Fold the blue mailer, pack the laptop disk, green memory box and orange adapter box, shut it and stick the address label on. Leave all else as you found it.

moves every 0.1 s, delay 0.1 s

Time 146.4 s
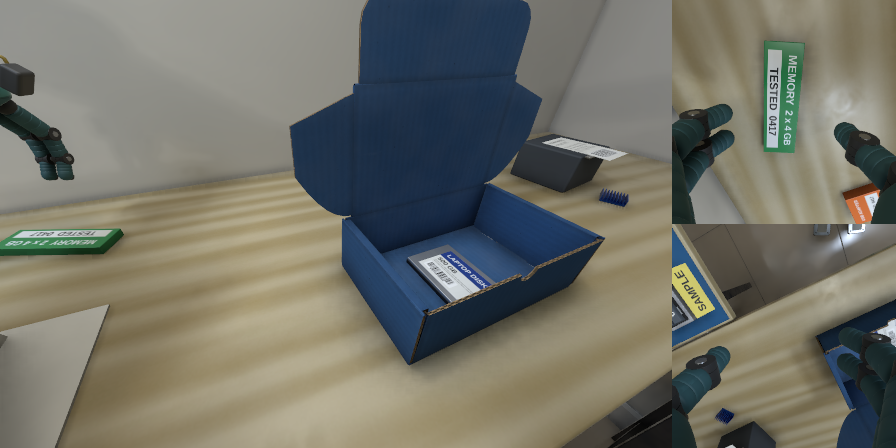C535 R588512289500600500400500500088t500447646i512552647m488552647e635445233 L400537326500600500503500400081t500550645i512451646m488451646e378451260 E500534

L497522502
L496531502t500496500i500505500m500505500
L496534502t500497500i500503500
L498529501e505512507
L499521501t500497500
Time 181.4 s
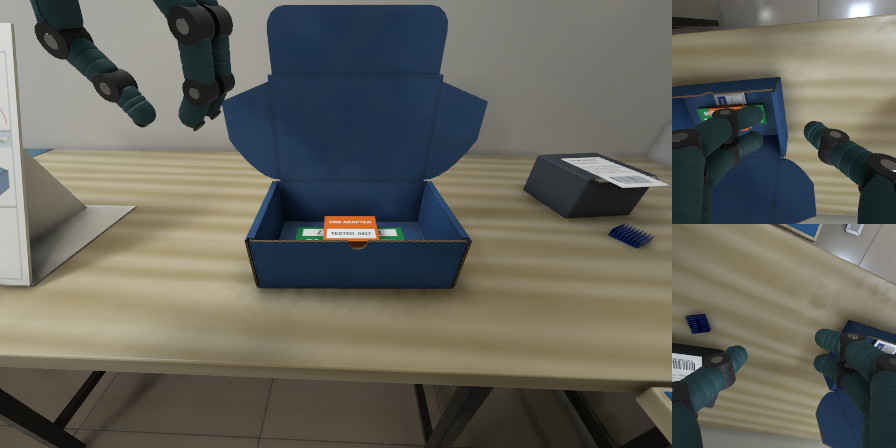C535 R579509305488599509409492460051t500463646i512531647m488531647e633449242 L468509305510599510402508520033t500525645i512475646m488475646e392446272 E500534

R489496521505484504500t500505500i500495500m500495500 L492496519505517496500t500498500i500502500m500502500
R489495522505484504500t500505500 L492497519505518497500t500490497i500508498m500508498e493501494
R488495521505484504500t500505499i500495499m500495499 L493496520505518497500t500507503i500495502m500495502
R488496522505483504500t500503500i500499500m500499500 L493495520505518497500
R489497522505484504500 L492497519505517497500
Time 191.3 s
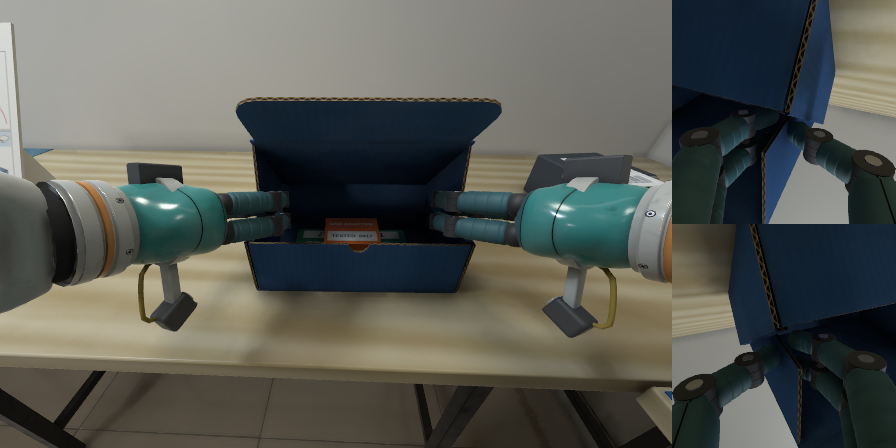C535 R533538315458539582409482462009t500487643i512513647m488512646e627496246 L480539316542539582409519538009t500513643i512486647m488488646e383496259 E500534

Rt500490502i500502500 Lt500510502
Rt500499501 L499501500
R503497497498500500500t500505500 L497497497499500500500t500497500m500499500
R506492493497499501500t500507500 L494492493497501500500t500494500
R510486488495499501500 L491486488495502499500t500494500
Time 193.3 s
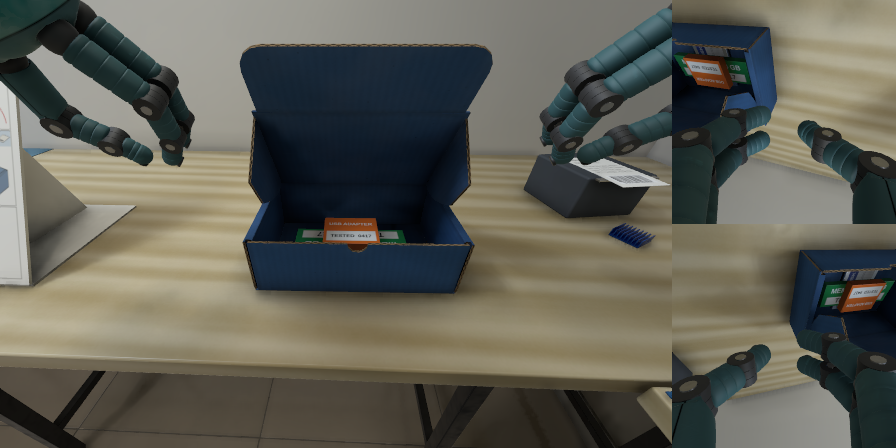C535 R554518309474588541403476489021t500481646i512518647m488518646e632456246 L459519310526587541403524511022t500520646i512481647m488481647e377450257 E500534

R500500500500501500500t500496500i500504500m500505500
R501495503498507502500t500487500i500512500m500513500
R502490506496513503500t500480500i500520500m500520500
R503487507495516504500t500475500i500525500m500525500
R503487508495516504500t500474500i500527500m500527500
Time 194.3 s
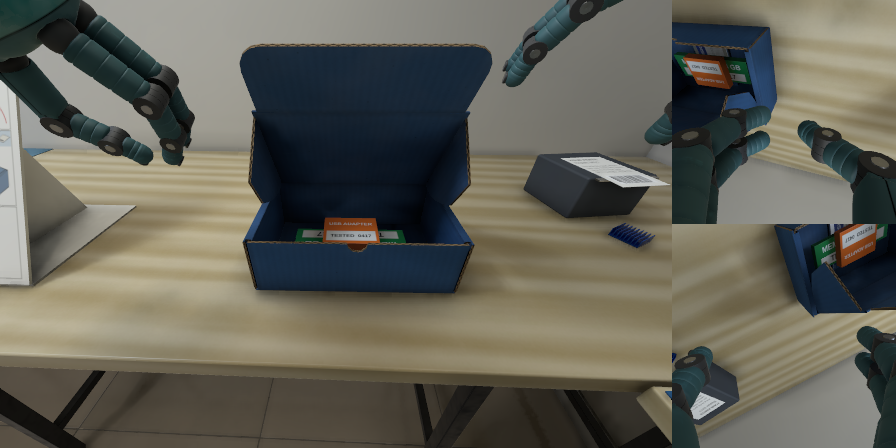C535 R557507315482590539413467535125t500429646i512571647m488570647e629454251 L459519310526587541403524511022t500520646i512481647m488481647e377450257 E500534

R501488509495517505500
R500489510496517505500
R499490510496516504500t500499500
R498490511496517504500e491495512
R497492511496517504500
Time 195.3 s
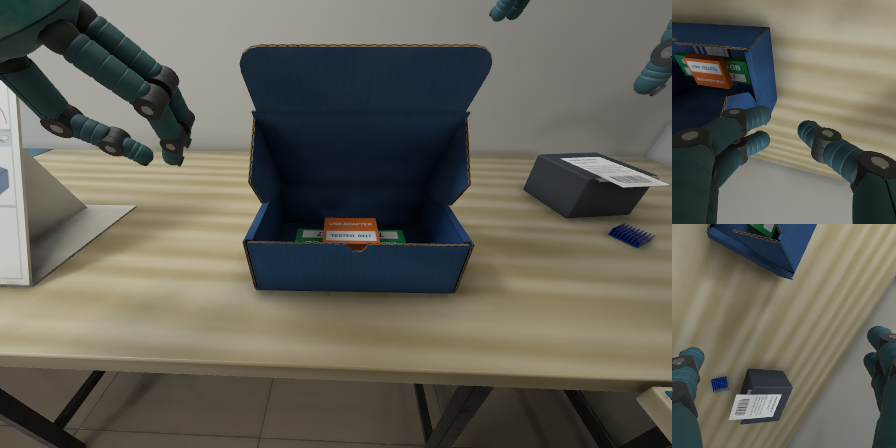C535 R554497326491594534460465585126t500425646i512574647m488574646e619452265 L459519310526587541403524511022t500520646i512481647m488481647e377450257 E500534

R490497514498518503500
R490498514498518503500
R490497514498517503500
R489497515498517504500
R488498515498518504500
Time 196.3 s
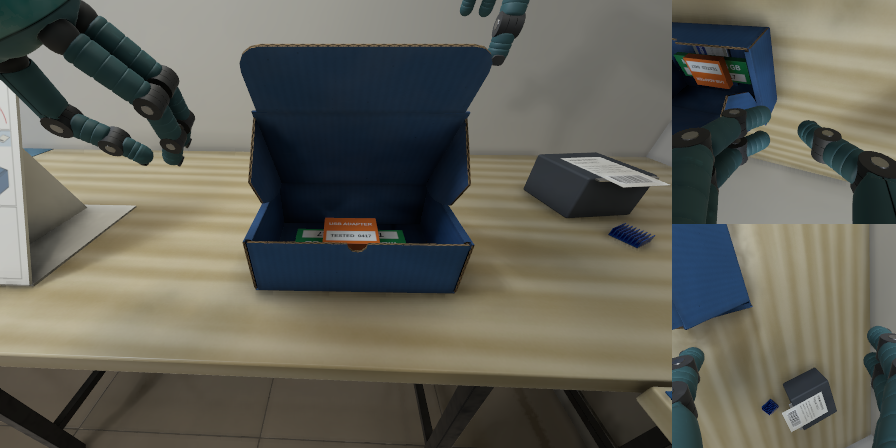C535 R539495340500595530520471593126t500425646i512574647m488574646e599452281 L459519310526587541403523511022t500520646i512481647m488481647e377450257 E500534

R461500497 L502506525491501497500
R470501496500500501500 L503508537487502496500
R479502495 L504508545485502494500
R488505492 L504509546485502493500
R492509488 L504509545485502494500
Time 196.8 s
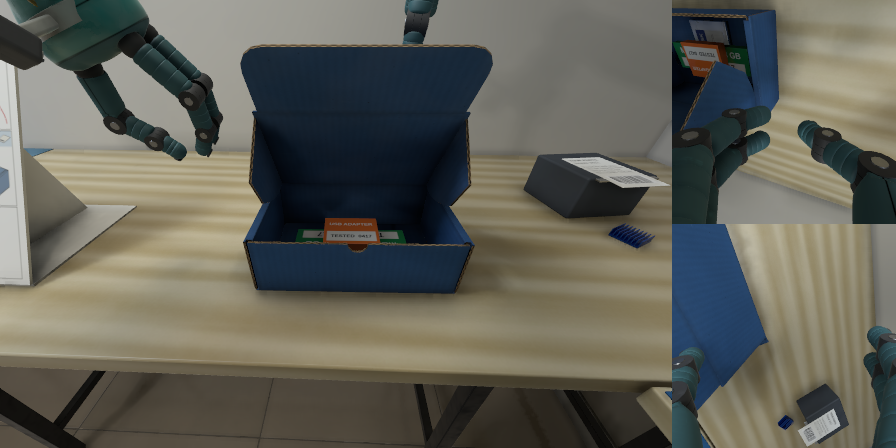C535 R521495339500596529525472593126t500425646i512574647m488574646e586452287 L460523325533592523405532508022t500520646i512481647m488481647e383454266 E500534

R495515481 L507509541487502494500
R496521473501500500500 L512511535489502493500
R497527468e510509497 L521515527493501490500
R497529468 L531519519497500488500
R497533471501500500500 L538521514499499487500e525526511
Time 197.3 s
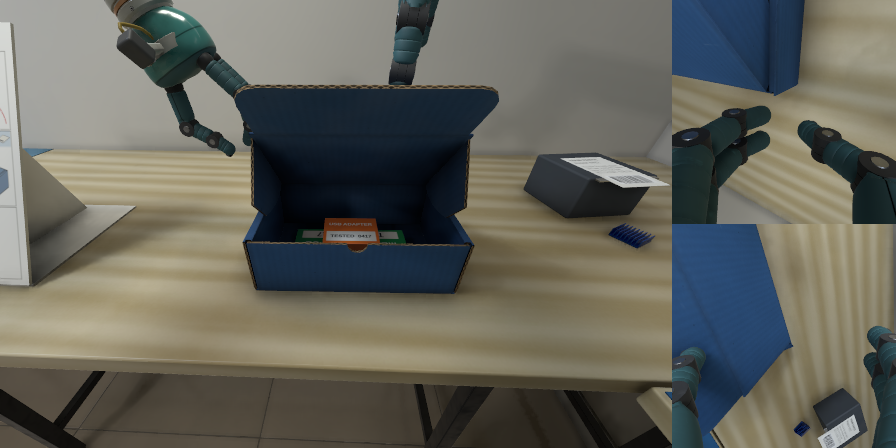C535 R518504327501595531524470592126t500426646i512574647m488574646e588456286 L467529345547588499412547502022t500520646i512481647m488481647e401467281 E500534

R498537476502500500500t500498499 L543522510500499486500e526527509
R499538480502500500500 L544517506501499489500e524522507
R499536483503499500500t500498499 L544508500501500494500e523512506
R500533484504499500500 L544506495500500498500e523506507
R500525487505500500500t500498499 L543502494e523501506
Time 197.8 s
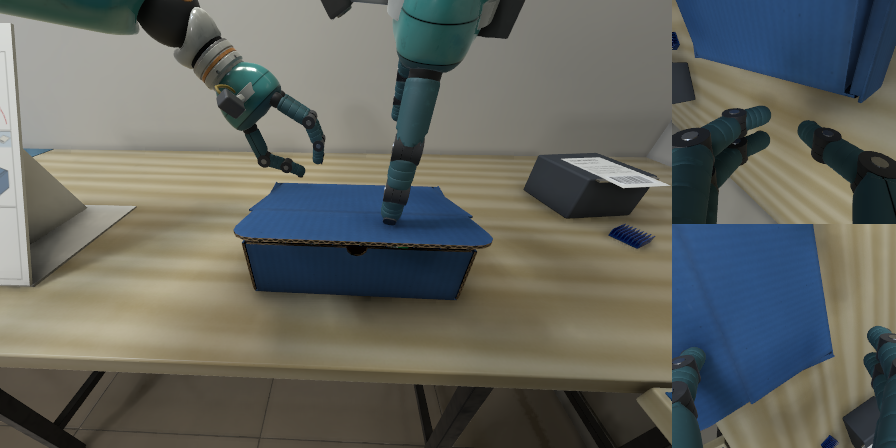C535 R517526313501594535524465591126t500426646i512574647m488574646e591468286 L493539349564577498423564502022t500520646i512481647m488481647e418480287 E500534

R499515492t500498499 L537502494e520500505
L528501496
L515501498
L505499500
hold
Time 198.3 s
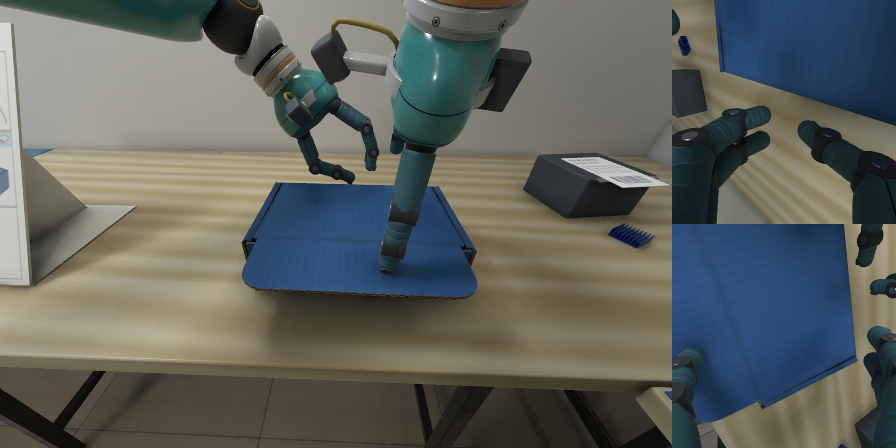C535 R517531311501592539524462589126t500424645i512574647m488574646e591470286 L508539347564577499423564501022t500520646i512481647m488481647e426480289 E500534

hold
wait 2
Rt500500501
R501500501t500501501
hold
hold
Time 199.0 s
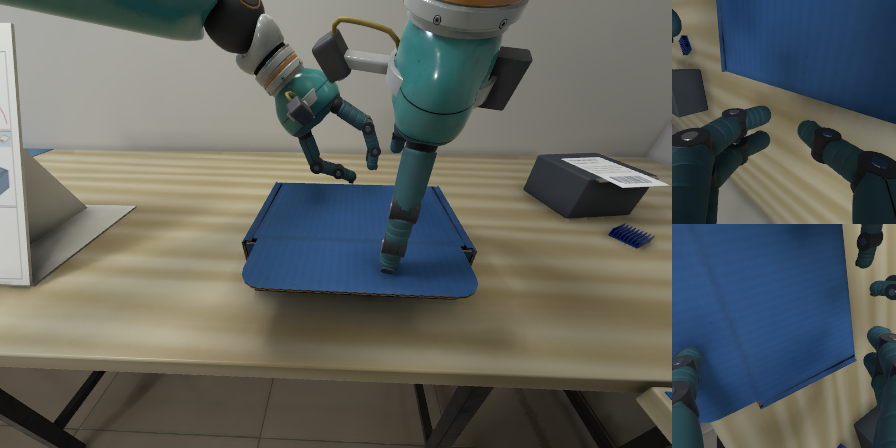C535 R517531311501592539524462589126t500424645i512574647m488574646e591470286 L508539347564577499423564501022t500520646i512481647m488481647e426480289 E500534

Rt500501500 L502502494500501500500
Rt500501500 L503503490500502500500
L503503491500502500500
Rt500501500 L502503494500502500500
Rt500501500 L501504497
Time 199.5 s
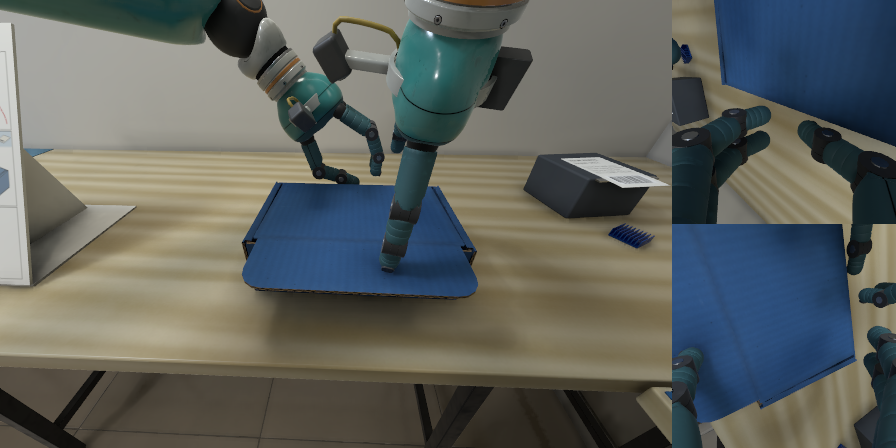C535 R517531311501592539524462589126t500425645i512574647m488574646e591470286 L509540343564577497423564503022t500520646i512481647m488481647e425480288 E500534

R500502500501500500500 L500505498
R500511496505501500500 L499507499
R500520492508503499500 L499508500
R500525492508503499500 L500506500
R500528495508501499500
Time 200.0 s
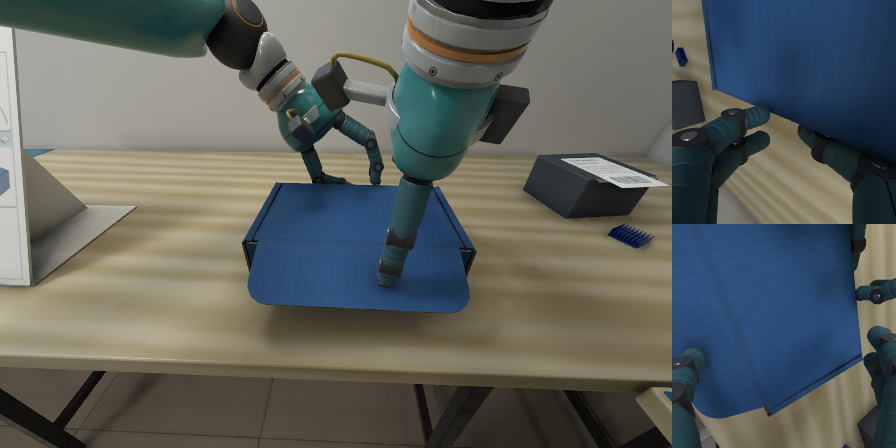C535 R517537309502589546527455585126t500426646i512574647m488574646e590475286 L509543343564576497424564504022t500520646i512480647m488481647e425483288 E500534

R500528499508500500500t500499500
R501525501507500500500e495516499 Li500503500
R501516502505501499500t500501501 Li500503499
R501506505505501499500 L500502500
R500495507508500499500t500505502 Li500504499
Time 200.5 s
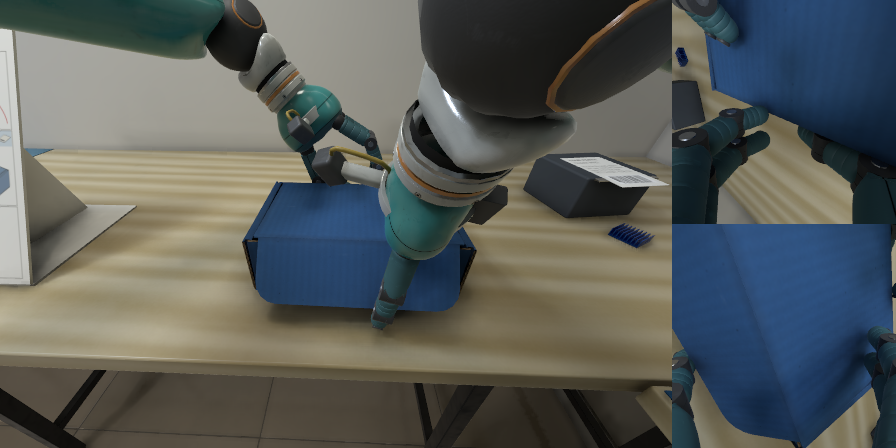C535 R517546308503585553527448581126t500421644i512574647m488574646e588481285 L509543343565576497424565504022t500520646i512480647m488481647e424483288 E500534

R501488508513500499500t500506503
R500480508513501500500t500507503 Lt500499500i500505499
R500475509509501500500t500508504
R501472511503501500500t500509504e501481502 Li500506499
R501472511497501500500t500509504e503476502
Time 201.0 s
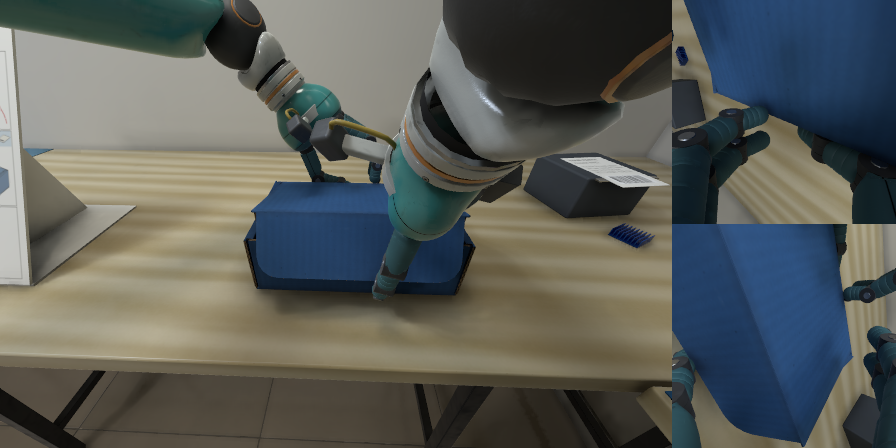C535 R517537312503575566526436572126t500422644i512574647m488574646e588480286 L509543343565576497424565504022t500520646i512480647m488481647e425482288 E500534

R500474511493500500500
R500479510492500500500t500507503 Li500506499
R501486507495501501500 Li500507499
hold
hold
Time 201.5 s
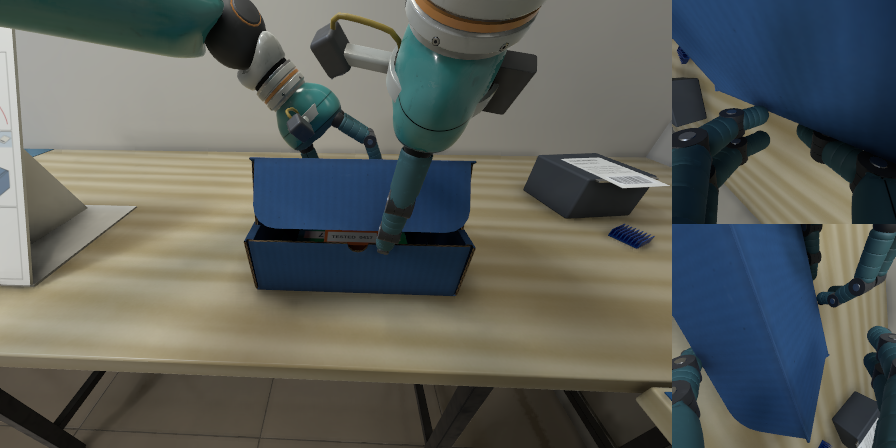C535 R518528315503582557527445579126t500426646i512574647m488574646e590470286 L509543343565576497424565503022t500519646i512480647m488481647e425482288 E500534

Li500508499
R500499504500500500500t500504501
R500499513498499500500 Li500509498
R501500521497499500500
R501500521
R501501516t500503501 Li500509498
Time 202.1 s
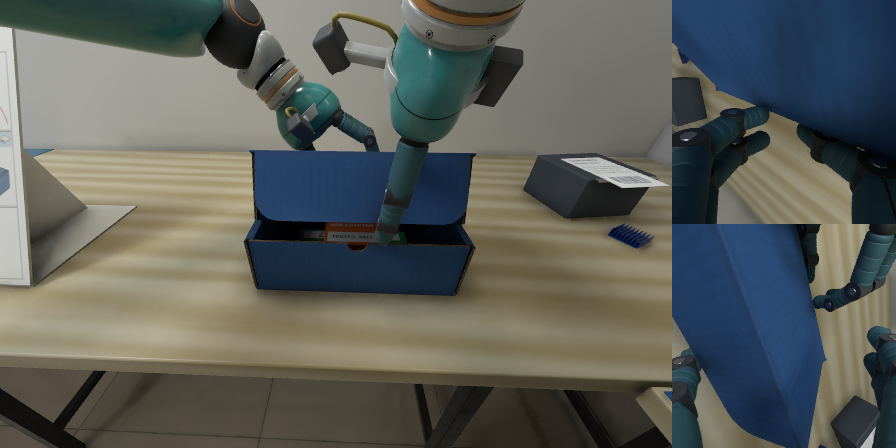C535 R518528319502584554526447581126t500426646i512574647m488574646e590470286 L509542344565576498424565503021t500519646i512480647m488481647e424482288 E500534

R501503510
R501505506
R500511503t500502501 Li500510498
R500514501
R500510501
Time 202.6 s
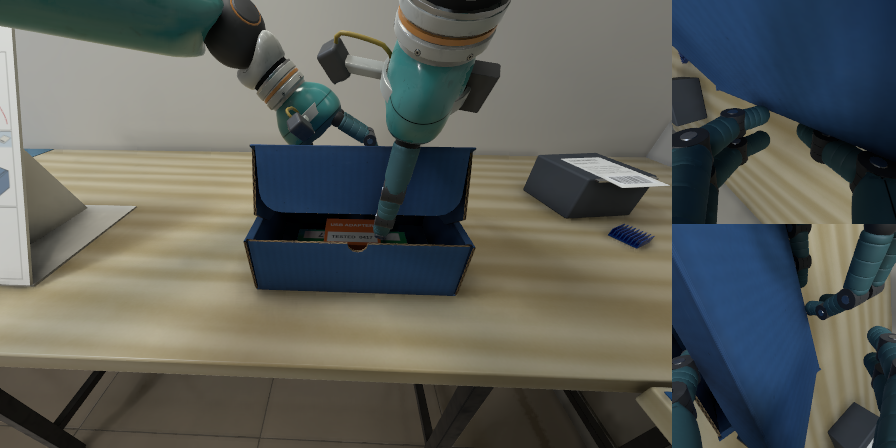C535 R518531323502584554526448581126t500426646i512574647m488574646e590472286 L509542343565576498424565503021t500519646i512481647m488481647e424482288 E500534

Rt500502501 Li500510497
R500500501
Rt500502501
L499505497t500495500i500506499m500505500
Rt500501500 L496498499i500502500m500506500
L492489502t500497499i500504499m500503499
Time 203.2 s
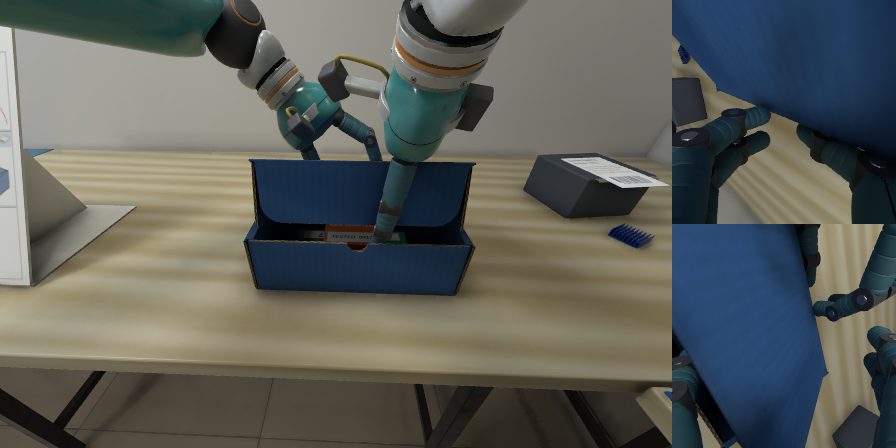C535 R518534323502584554526447581126t500425646i512574647m488574646e590473286 L508542343565576497424565503018t500517646i512481647m488483647e424482288 E500534

L490484503501501502500t500497498i500506498m500502498
L490484501502501502500t500494497i500507498m500504498
L486484494503504504500t500494498i500506499m500505499e486481499
L480482488505507507500t500501501i500501501m500500501
Rt500499500 L477479484507510509500t500499500i500502500m500501500
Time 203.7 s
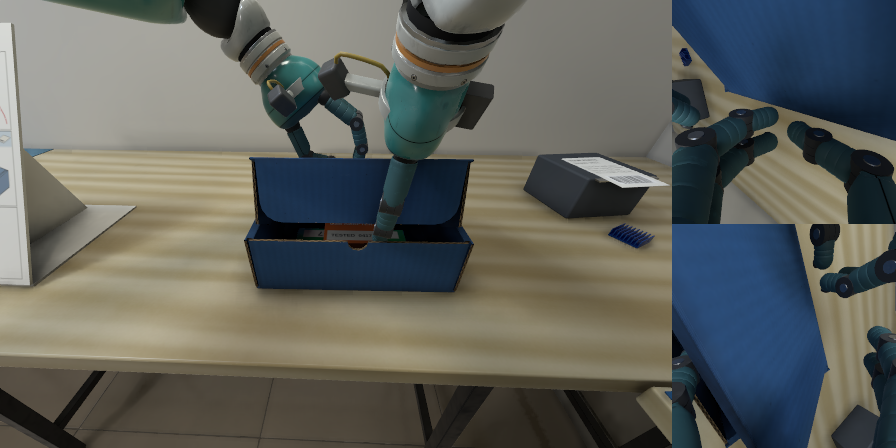C535 R518533323502584554526447581126t500426646i512574647m488574646e590473286 L502534342560580497421560509004t500510643i512489645m488489645e417473287 E500534

L475479482507511510500t500504502i500498501m500498501
L479482483507511511500
L485487484506511511500
L490492485505510509500
L493497487504509507500
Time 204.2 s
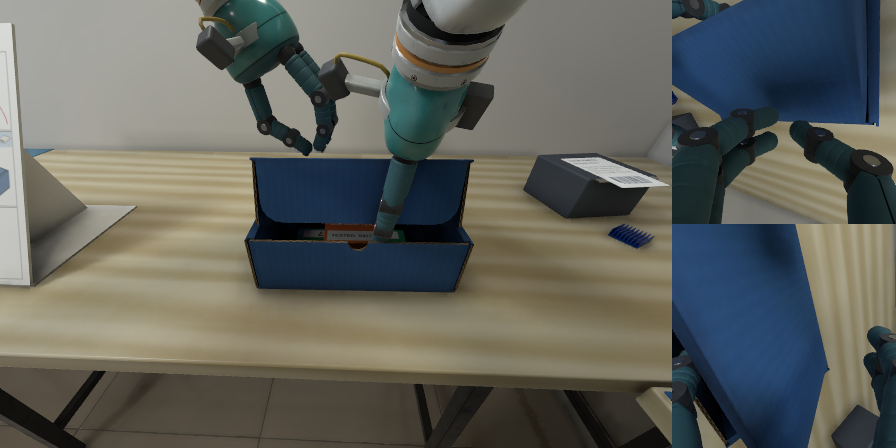C535 R518533323502584554526447581126t500425646i512574647m488574646e590473286 L491524333543590499415541533009t500514645i512487646m488488646e409461285 E500534

L495501489503506505500
Rt500499500 L497507488501503503500
L499514486e495501498
Re499497501 L499518485e494503497
L499520485e494506498
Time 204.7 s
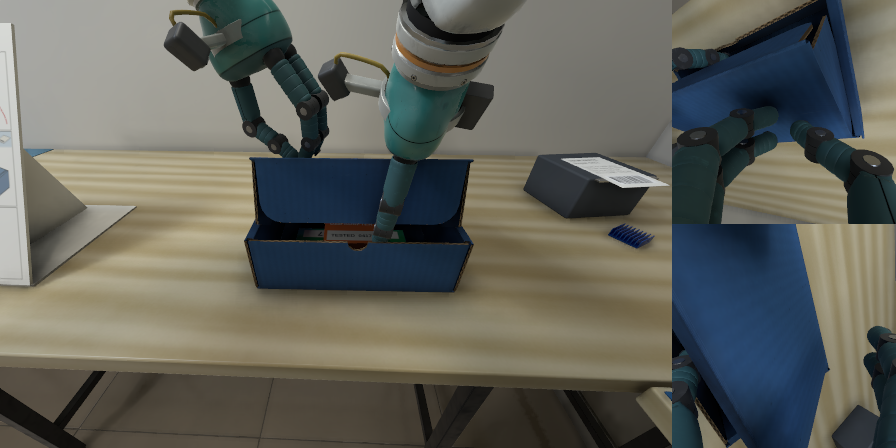C535 R518534323502584554526447581126t500424645i512574647m488574646e590473286 L489527326538593499416535541009t500514645i512488646m488487646e406460284 E500534

L499522487e496509498
L500515493
Rt500503501 L500508495
Li500500501
Rt500504501 Lt500502502
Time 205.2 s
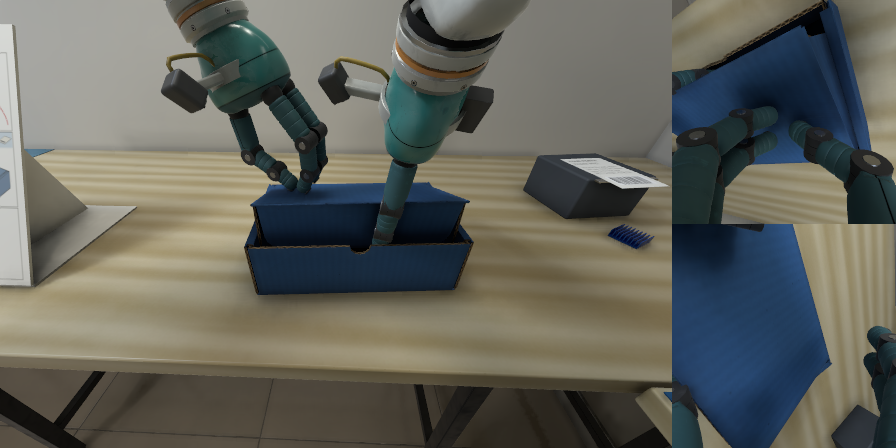C535 R518534323502584554526447581126t500423645i512574647m488574646e590473286 L488533323537593500415534541008t500512644i512487646m488487646e405462283 E500534

R499498500500500500500 Lt500503502
R498492498500496500500t500504501
R497486496500493500500t500504501
R499484495500495500500 Lt500504502
R501484494 Lt500505502
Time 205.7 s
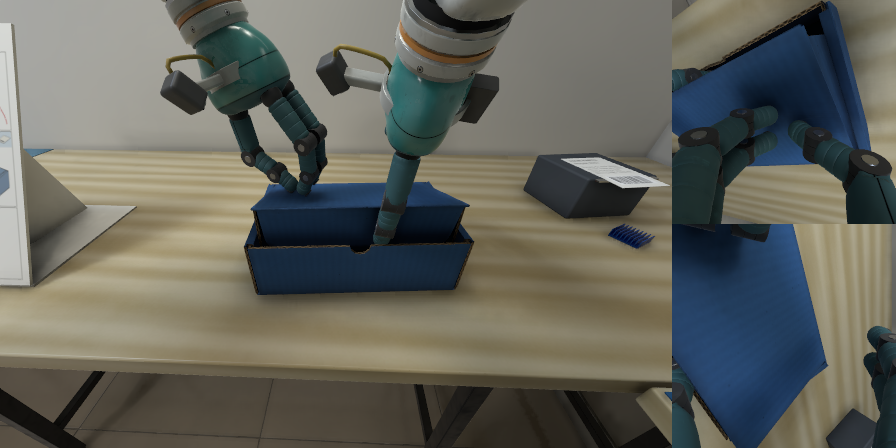C535 R517531322499584555521447582126t500424645i512574647m488574646e591471286 L488533322537593499415534541008t500512645i512487647m488487646e405462283 E500534

R506484494499500500500t500504502 Li500500499
R512484491498500500500
R519482487498500500500t500500501 Lt500504502
R525480484499499499500t500498499 L500503499t500505501
R530482484503496497500e529481483 L498508496500496500500
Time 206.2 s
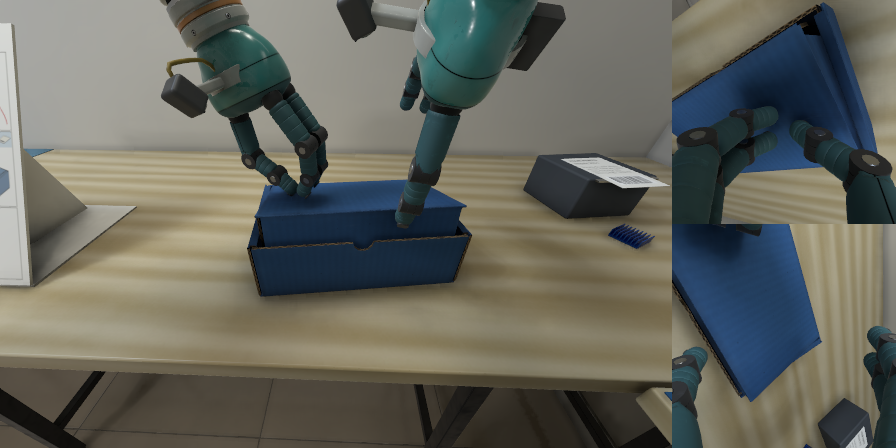C535 R522522317498584553519448583126t500427646i512574647m488574646e597465283 L488533322537593499416534541009t500513646i512487646m488487646e405462283 E500534

R532486487507493495500t500498499 L496514494500493500500t500504501
R532491489510492494500 L496516494499495500500
R530493491511492494500 L499514496
R520497494508494495500e522528481 L500512498500499500500
R509499498504498498500e512543489 L500511499
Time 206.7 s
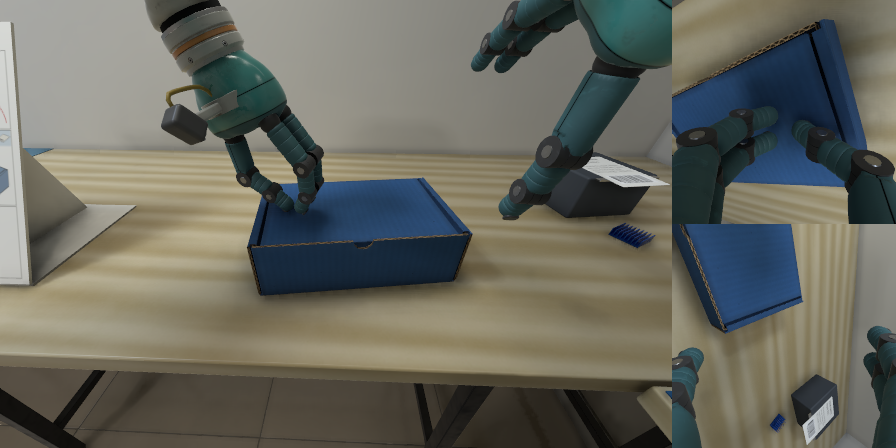C535 R540513310498575566503434575126t500425645i512574647m488574646e616463270 L487538320537593502413534535010t500514645i512487646m488487646e403464282 E500534

R505501501e504527495 L501512499
L502512498
Lt500507504
Lt500509504
Lt500510505
